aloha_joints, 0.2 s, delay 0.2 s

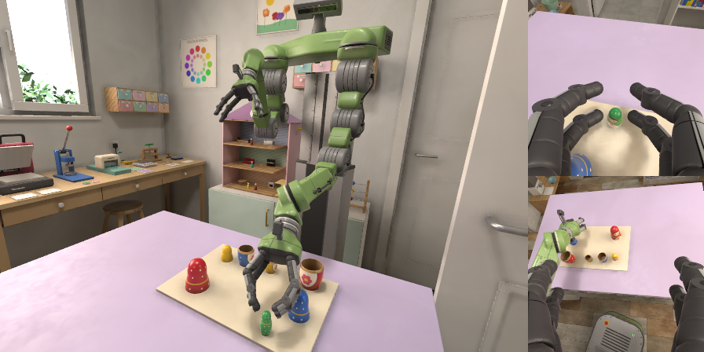R joints -22 -35 89 98 129 144 -139, 442 -23 428, 56 34 -75, 36 -92 -14, 126, tips 18 -74 147, 18 74 147, -18 74 147, -18 -74 147. L joints 10 9 21 57 149 42 -76, 700 362 74, 73 34 -60, 42 -91 -1, 29, tips 18 23 147, 18 -22 147, -18 -23 147, -18 23 147. Torso joints 788. Base. Camera 1012 628 426, -71 -66 -24, -68 73 4
[0.180, 0.156, 0.362, 0.995, 2.604, 0.730, -1.329, 0.23, 0.018, 0.023, 0.147, 0.018, -0.022, 0.147, -0.018, -0.023, 0.147, -0.018, 0.023, 0.147, -0.388, -0.619, 1.554, 1.715, 2.252, 2.515, -2.424, 1.00, 0.018, -0.074, 0.147, 0.018, 0.074, 0.147, -0.018, 0.074, 0.147, -0.018, -0.074, 0.147, 0.788, 0.000, 0.000, 0.000]

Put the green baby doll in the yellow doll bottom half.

[0.184, 0.200, 0.328, 0.946, 2.602, 0.685, -1.298, 0.23, 0.018, 0.023, 0.147, 0.018, -0.022, 0.147, -0.018, -0.023, 0.147, -0.018, 0.022, 0.147, -0.388, -0.620, 1.555, 1.715, 2.251, 2.515, -2.425, 1.00, 0.018, -0.074, 0.147, 0.018, 0.074, 0.147, -0.018, 0.074, 0.147, -0.018, -0.074, 0.147, 0.788, 0.000, 0.000, 0.000]
